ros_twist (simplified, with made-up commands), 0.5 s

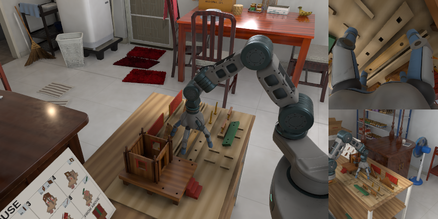R 532 -154 63, 0 0 -100, 100 -8 0, 160, tips 0 -94 157, 88 0 159, 0 93 157, -88 0 159. Base. Camera 290 747 870, 31 -76 -57, -93 -37 -2

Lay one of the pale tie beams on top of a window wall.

twist: {linear: {x: -0.003, y: 0.007, z: 0.028}, angular: {x: 0.00, y: 0.00, z: -0.10}}
gripper: {position: 0.160}
thumb: {thumb_x: 0.000, thumb_y: 0.000, thumb_z: 0.000}
index: {index_x: 0.000, index_y: 0.000, index_z: 0.000}
middle: {middle_x: 0.000, middle_y: 0.000, middle_z: 0.000}
ring: {ring_x: 0.000, ring_y: 0.000, ring_z: 0.000}
cmd_vel: {linear: {x: 0.000, y: 0.000}, angular: {z: 0.000}}
